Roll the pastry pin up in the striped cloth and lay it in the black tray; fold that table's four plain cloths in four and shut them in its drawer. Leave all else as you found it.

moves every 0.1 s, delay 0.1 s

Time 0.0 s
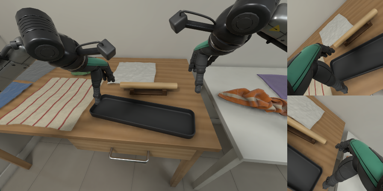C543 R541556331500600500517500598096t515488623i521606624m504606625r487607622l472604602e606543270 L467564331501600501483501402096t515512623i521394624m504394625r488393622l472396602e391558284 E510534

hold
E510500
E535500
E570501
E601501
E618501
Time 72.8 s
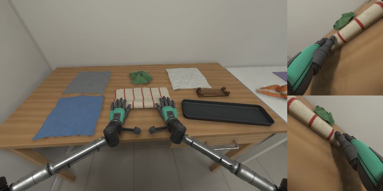C543 R530641359498588548497452588029t555604574i527642599m504653602r482645597l460623585e593596256 L472640357499588547503547412029t556396574i527358598m504347602r483355597l460377585e407595259 E500540

R500501509i500499501 L500500508i499500500
R500502509 L500501509i500500499
R500502509t501499502i501500500 L499502509
R500502510i500501498 L499503509
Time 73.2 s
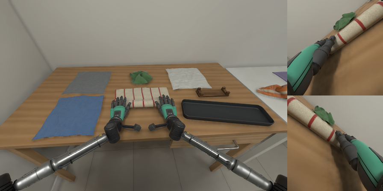C543 R530641363498588548497452588027t555605572i527642599m504653602r482645597l460623585e592596258 L472640361499588548503548412029t556396574i526357598m504347602r483355597l460377585e408595261 E500540

R500502510i500502498 L499503509i501500499
R500502509t502498503 L499502509i501499497
R500503509t501497503i500501499 L499502509t500501502i500498496
R500503510t502497504 L499503509t499501502i500498495
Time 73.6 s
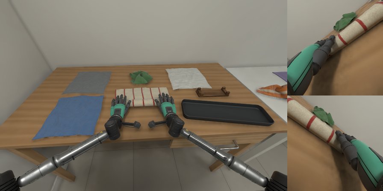C543 R530641366498587549497451587029t556605572i527644597m504653602r482645597l460623585e590596260 L472640364499588548503548412028t556395573i527358599m504347602r483355597l460377585e410595263 E500540

R500503510t497499504 L499503509t499501503i500497494
R500503509t500497504i499500500 L499502509t498501503i500498496
R501503509t498498504 L499503509t500501503i500500501
R501503509t502496504i500500499 L499503509t500502503
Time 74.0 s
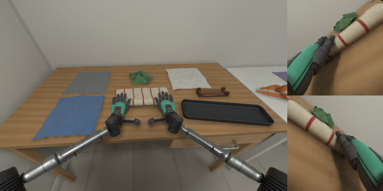C543 R530640370498587548497452587028t554605574i526642600m504653602r482645597l460623585e589596262 L472639368499588548503548412029t555395573i527355594m504347602r483355597l460377585e411595265 E500540

R501503508t501497504 L498503508t500502503
R501503507t503497503i501500500 L498503507
R500504505t504497503i501504495 L499503505t499502503
Lt499501503
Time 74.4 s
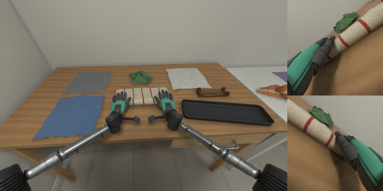C543 R530640373498588548498452588029t556603575i527640601m504653602r482645597l460623585e588596264 L472639371499588548503548412029t555396574i527357597m504347602r483355597l460377585e412595267 E500540

Rt501498502 Lt501502503
Rt500499502i500499500
Lt500502503
Ri500499500
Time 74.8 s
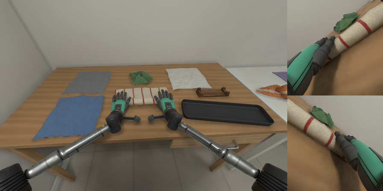C543 R530640373498588548498452588027t556603575i526638603m504653602r482645597l460623585e587596264 L472639371499588548503548412029t555396575i527357597m504347602r483355597l460377585e412595267 E500540

Ri500505494
Lt499501502
Rt501499502
R501504502 L499503501
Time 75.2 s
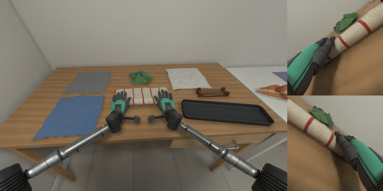C543 R530640373498588548497452587028t556604575i526640601m504653602r482645597l460623585e587596264 L472639371499588548503548412029t554396575i527357597m504347602r483355597l460377585e412595267 E500540

R501503503t501498502 L499503503t499500502
R501503505t500499502 L499503505
R501503506 L498503506t500501501
R500503507 L498503507
